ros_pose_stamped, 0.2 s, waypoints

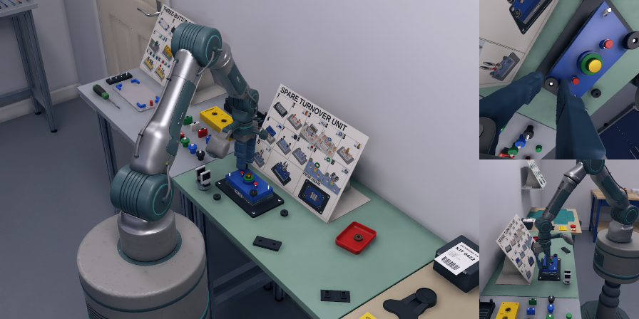R 537 125 935, -7 0 -100, -99 -15 7, 29. Base. Camera -745 -1081 2218, 59 56 -58, 68 -74 -2
pose: {position: {x: 0.5369, y: 0.1254, z: 0.9349}, orientation: {x: 0.757, y: -0.653, z: -0.024, w: 0.023}}
gripper: {position: 0.0292}
base: {forward: 0.0000, left: 0.0000, turn_left: 0.000}

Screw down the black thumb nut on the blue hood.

pose: {position: {x: 0.5399, y: 0.1186, z: 0.9305}, orientation: {x: 0.898, y: -0.439, z: -0.018, w: 0.037}}
base: {forward: -0.0001, left: -0.0001, turn_left: 0.000}
